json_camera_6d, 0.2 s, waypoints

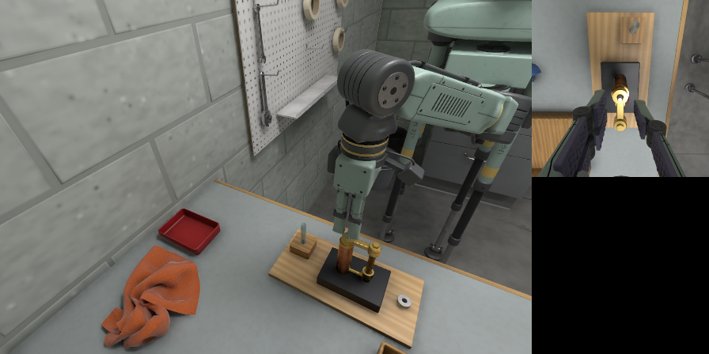R 155 76 487, 7 79 60, 53 -54 65, 34. Base. Camera 559, -7 -79 -61
{"arm": {"position": [0.155, 0.076, 0.487], "rotation": [-0.844, -0.275, 0.461, 0.532, -0.543, 0.650], "gripper": 0.034}, "base": [0.000, 0.000, 0.000]}

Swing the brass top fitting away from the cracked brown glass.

{"arm": {"position": [0.155, 0.090, 0.498], "rotation": [-0.845, -0.274, 0.459, 0.530, -0.543, 0.651], "gripper": 0.034}, "base": [0.000, 0.000, 0.000]}
